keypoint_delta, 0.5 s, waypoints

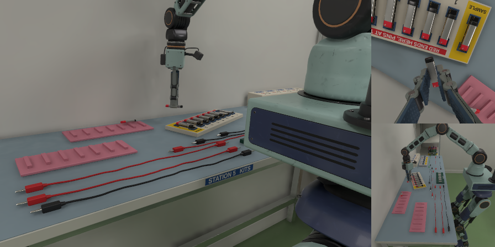R -33 201 1000, -1 100 -1, -5 -1 -100, 15. Base. Camera 284, 1 27 96, 100 -4 0

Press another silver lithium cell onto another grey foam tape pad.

R638504585514500492488501508 B500500500
